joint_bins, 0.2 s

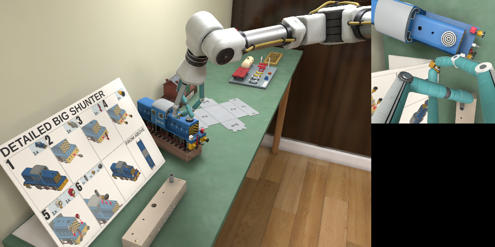R joints 70 49 -80 105 55 -84 -95, 659 -281 183, 32 -14 -94, -82 45 -35, 37, tips 0 53 154, 9 5 201, -10 5 200. Torso joints 457. Base. Camera 241 507 676, 39 -77 -51, -89 -45 1

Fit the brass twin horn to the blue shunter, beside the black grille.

122 142 124 136 106 147 112 33 128 128 128 128 128 128 128 128 128 128 128 128 128
